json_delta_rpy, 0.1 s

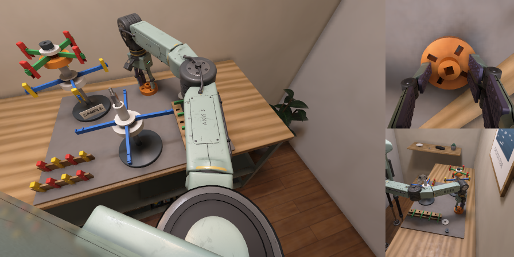R 748 436 54, 0 0 -100, 19 98 0, 54. Base. Camera 226 24 539, 56 19 -81, 33 -95 0

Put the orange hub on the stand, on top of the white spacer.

{"arm": {"position": {"x": -0.6, "y": -0.4, "z": -0.2}}}
